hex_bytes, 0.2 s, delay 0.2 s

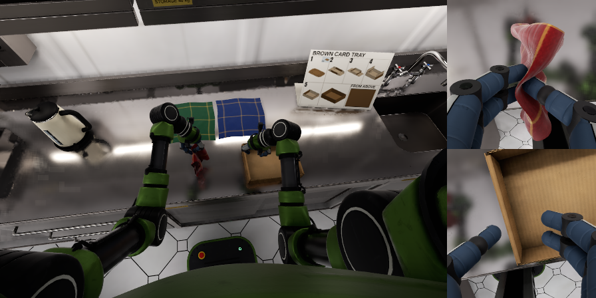R 138 781 415, 0 98 17, 100 0 -2, 40, tips 0 -29 145, 12 28 146, -12 28 147. L -134 761 415, -3 100 0, 99 3 -13, 0, tips 0 9 143, 12 -2 146, -12 -2 146. Base. Camera 928, 0 88 48, 100 0 0

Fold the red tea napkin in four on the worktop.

800800800800800800AD68008008008008008008008008007DB7A58067E17FA755FFC800800800800800800800800800800800800
